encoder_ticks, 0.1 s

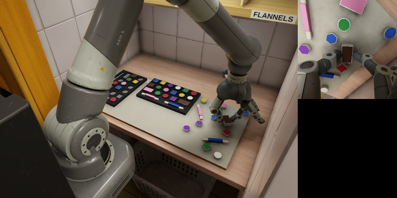R joints 6 31 -27 108 5 52 -2, 520 -249 50, 1 -1 -100, 56 -83 1, 22, tips 0 -24 176, 30 117 163, 0 21 178, -30 114 166. Torso joints 727. Camera -145 -361 647, 64 45 -63, 55 -83 -4
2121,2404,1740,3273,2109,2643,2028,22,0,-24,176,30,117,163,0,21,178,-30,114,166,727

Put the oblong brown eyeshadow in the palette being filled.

2087,2373,1725,3293,2094,2654,2067,7,0,-22,175,30,114,165,0,18,177,-30,118,162,727
